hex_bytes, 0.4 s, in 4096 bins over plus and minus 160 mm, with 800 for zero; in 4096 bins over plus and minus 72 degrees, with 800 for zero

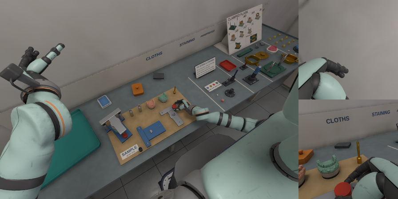R 109 783 509, -78 60 13, 17 0 99, 14, tips 13 21 104, 13 58 105, 5 37 55. L -269 184 301, 17 -17 97, 96 -19 -20, 81, tips 13 10 103, 18 -89 104, 3 -89 105. Base. Camera 827, -6 80 59, 100 8 0

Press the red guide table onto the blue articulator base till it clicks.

96C4349BE8EE801744FF580080080080080080080080D7ED8007FC7FD800800800000800800800800800800800800800800800800
